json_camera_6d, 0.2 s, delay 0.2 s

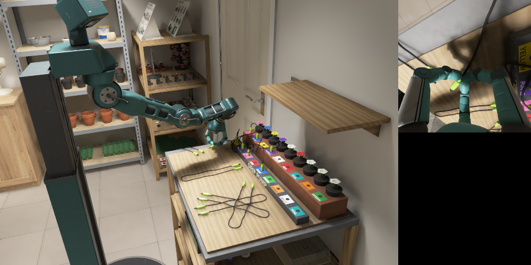R 85 72 1631, -2 92 38, 79 25 -56, 3, tips 0 -14 136, 4 2 135, -9 5 136. Base. Camera 808, -5 -90 -43
{"arm": {"position": [0.085, 0.072, 1.631], "rotation": [0.608, -0.292, 0.738, 0.794, 0.246, -0.556], "gripper": 0.003, "thumb": [0.000, -0.014, 0.136], "index": [0.004, 0.002, 0.135], "middle": [-0.009, 0.005, 0.136]}, "base": [0.000, 0.000, 0.000]}

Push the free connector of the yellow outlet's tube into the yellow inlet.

{"arm": {"position": [0.133, 0.003, 1.595], "rotation": [0.812, -0.335, 0.478, 0.574, 0.311, -0.757], "gripper": 0.000, "thumb": [0.000, -0.011, 0.134], "index": [0.001, 0.000, 0.133], "middle": [-0.006, 0.003, 0.133]}, "base": [0.000, 0.000, 0.000]}
